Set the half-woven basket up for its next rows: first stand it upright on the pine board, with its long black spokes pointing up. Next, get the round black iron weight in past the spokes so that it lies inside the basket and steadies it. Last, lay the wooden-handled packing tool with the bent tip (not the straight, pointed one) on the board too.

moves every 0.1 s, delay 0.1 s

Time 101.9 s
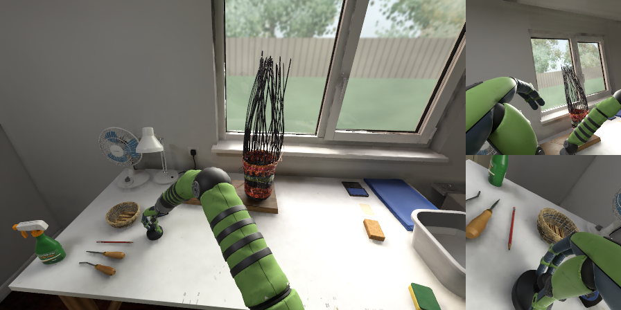C528 R409701423496600503409495542048t515509646i524572644m506572644e489588361 L363572334564568536477561424118t515527641i523390644m506390644e378557223 E460529

Rt500504500m500495500
Rt500505500i500495500m500495500
Rt500505500i500494500m500495500
Rt500505500i500494500m500495500
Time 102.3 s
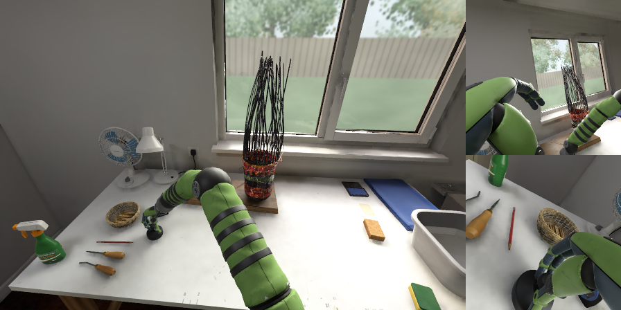C528 R409701423496600503409495542035t515516646i524566644m506566644e489588361 L363572334564568536477561424118t515527641i523390644m506390644e378557223 E460529

Rt500501500i500494500m500495500
Rt500499500i499494500m500495500
Ri499493500m500499500
Rt500501500i499498499
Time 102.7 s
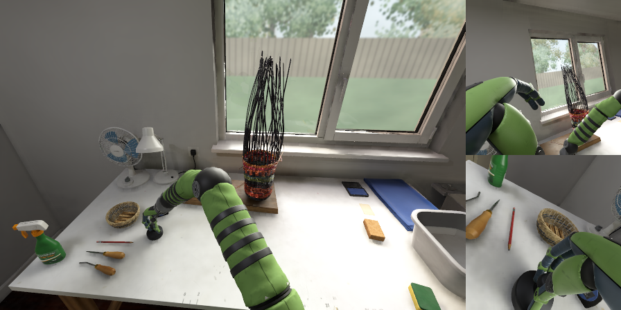C528 R409701423496600503409495542030t515516647i524560645m506562644e490588361 L363572334564568536477561424118t515527641i523390644m506390644e378557223 E460529

Rt500515501i499493497m500494497
Rt501530499i498487494m499487494
Rt502540497i497482493m499483492
Rt502536496m499482492
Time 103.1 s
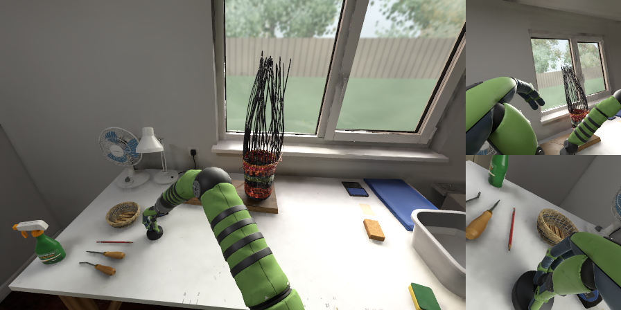C528 R409701423495600503409495541020t514525648i525557643m506562644e490588361 L363572334564568536477561424118t515527641i523390644m506390644e378557223 E460529

Rt503534496i496483494m500478491
Rm500477490
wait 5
R502500501
R502498501
R502496501
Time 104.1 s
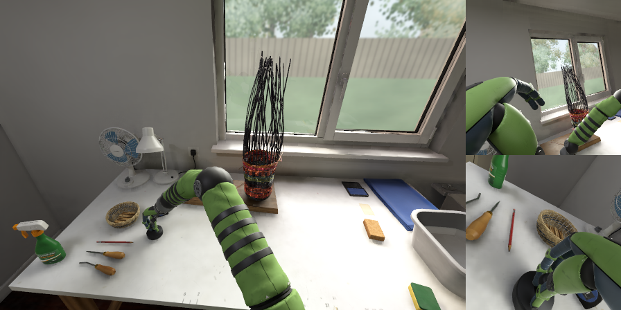C528 R409700423495600503409494541016t514528648i524555644m505562645e490588361 L363572334564568536477561424118t515527641i523390644m506390644e378557224 E460529

R502494500
R502492500
R501491500
R501490499t504530495i496483493m500474487
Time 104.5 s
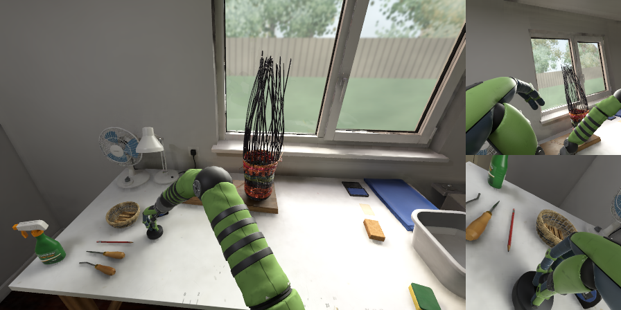C528 R409699423496600503409495541013t514530648i524555644m505562645e490587360 L363572334564568536477561424118t515527641i523390644m506390644e378557223 E460529

R500489499
R500488499
R501489499
R501488500
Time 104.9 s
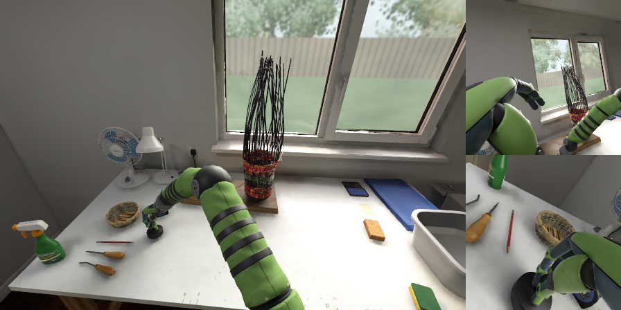C528 R409697423496600502409495541012t515531648i524554644m505561646e489585359 L363572334564568536477561424118t515527641i523390644m506390644e378557223 E460529

hold
hold
hold
hold
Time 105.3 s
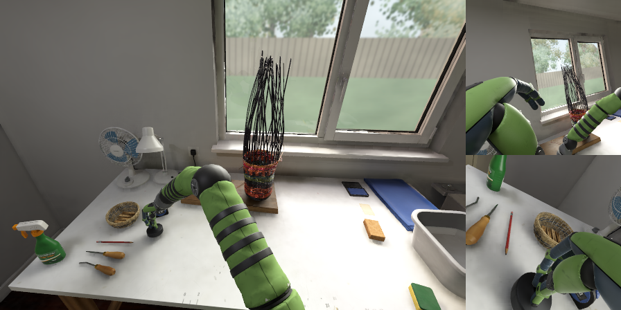C528 R409696423496600503409495542011t515531648i524553644m504561646e489584358 L363572334564568536477561424118t515527641i523390644m506390644e378557223 E460529

R503491499
R505485499t502530495m501475486
R509476500
R512469501
R515462502t502529494i496485494m499477488e508479491
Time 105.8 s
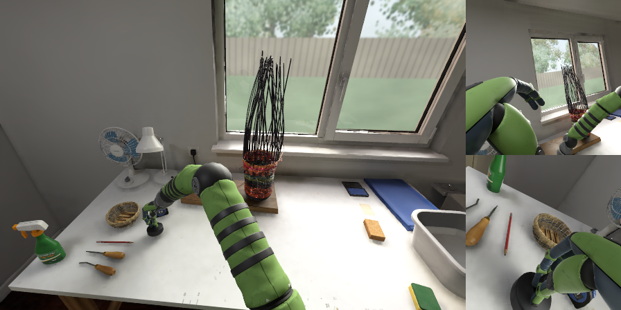C528 R411692423496600503409495541011t515531648i525553643m507562646e491580357 L363572334564568536477561424118t515527641i523390644m506390644e378557223 E460529

R517456503i496486494m498475486e509475488
R519454503m498474485e510474487
R520452503i496488495m499473484e511474487
R523453503501501501500m500474485e514474487
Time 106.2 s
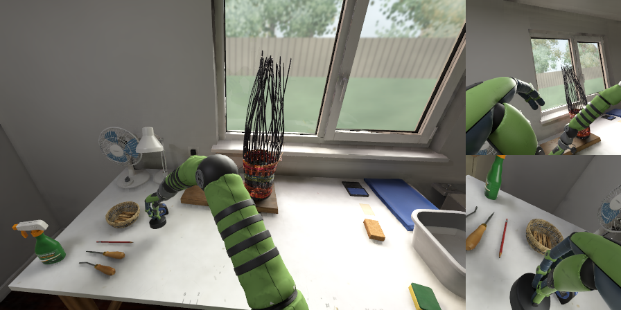C528 R416678424496600503409495541010t515532647i524551643m505562646e496571353 L363572334564568536477561424118t515527641i523390644m506390644e378557223 E460529

R525454503501502501500
R527454503502503501500i497489495m500476487
R530454503502505501500t501531494i498487494m496473486
R534461503502506501500t503530493i497483493m498485495
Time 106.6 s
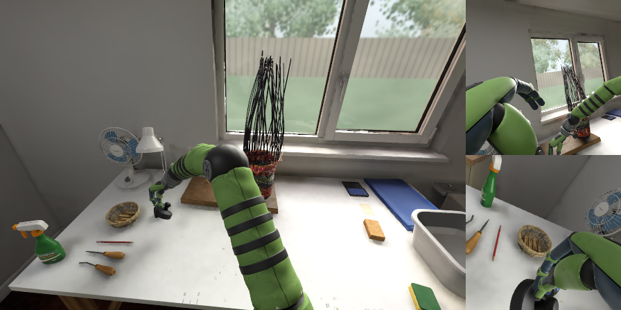C528 R424663426495600505410493544000t514540646i522548642m506549640e503561348 L363572334564568536477561424118t515527641i523390644m506390644e378557223 E460529

R537462504503507502500t504530493
R533468504503507502500t500496500i500500502m502505505
R522479502i500498501m500501504
R510491500t500511498i498495498m500500501
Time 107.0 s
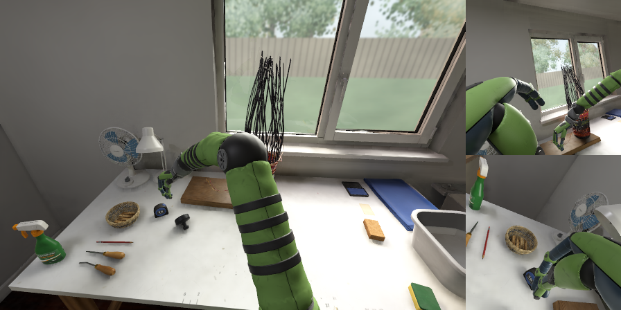C528 R435651428493599508414489550000t516539646i524548644m506544641e511554343 L363572334564568536477561424118t515527641i523390644m506390644e378557223 E460529

Rt501527495i496489494m499493496
Rt502529494i496489494m499492495
Rt501519497i498491496m500494497
Rt500508498i500495498m500498499
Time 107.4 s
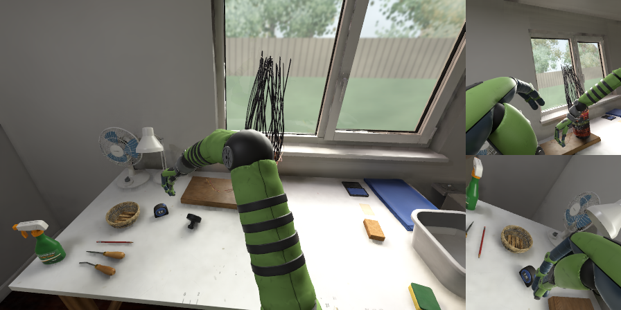C528 R436650428493599509415489551000t515542646i523548644m505545642e511553343 L363572334564568536477561424118t515527641i523390644m506390644e378557223 E460529

Rt500500499i501499500m500501501
Rt499499499m500502501
Rm500501501
Rt499500499
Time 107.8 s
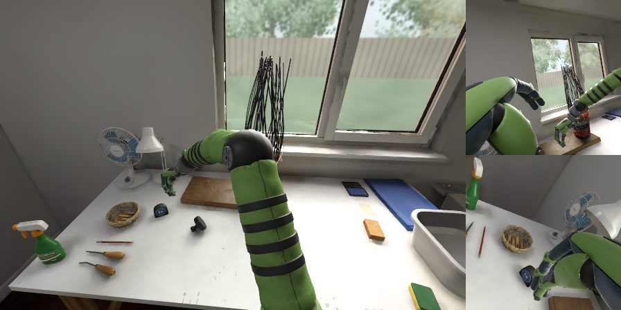C528 R436650428493599509415489551000t515539645i525548644m506546643e511553343 L363572334564568536477561424118t515527641i523390644m506390644e378557223 E460529

hold
hold
Rt499499500
Rm500501501
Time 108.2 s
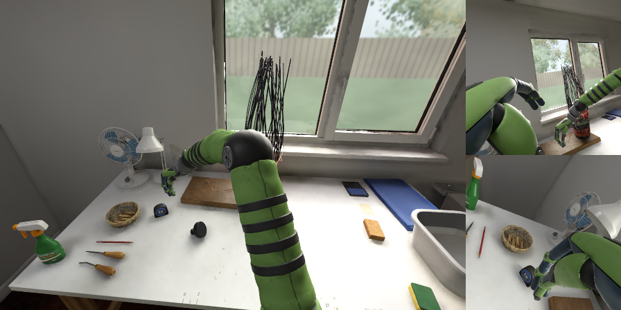C528 R436650428493599509415489551000t515540645i525548644m505546643e511553343 L363572334564568536477561424118t515527641i523390644m506390644e378557223 E460529

Ri500498499
Rm500500501
Ri499498499
hold
